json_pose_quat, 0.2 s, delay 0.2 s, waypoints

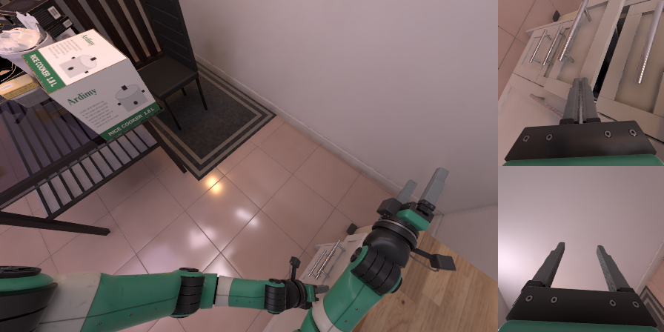R 630 -152 1070, 100 -2 5, 5 0 -100, 63. L 342 -227 712, 52 -60 -61, 42 -44 80, 4. Base. Camera 247 43 1425, 33 31 -89, 68 -73 0
{"right": {"position": [0.630, -0.152, 1.070], "rotation": [0.508, -0.484, 0.493, -0.515], "gripper": 0.063}, "left": {"position": [0.342, -0.227, 0.712], "rotation": [0.419, 0.834, 0.327, 0.148], "gripper": 0.004}, "base": [0.000, 0.000, 0.000]}

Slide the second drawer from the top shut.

{"right": {"position": [0.629, -0.152, 1.070], "rotation": [0.506, -0.486, 0.495, -0.513]}, "left": {"position": [0.339, -0.266, 0.713], "rotation": [0.413, 0.852, 0.291, 0.140], "gripper": 0.007}}
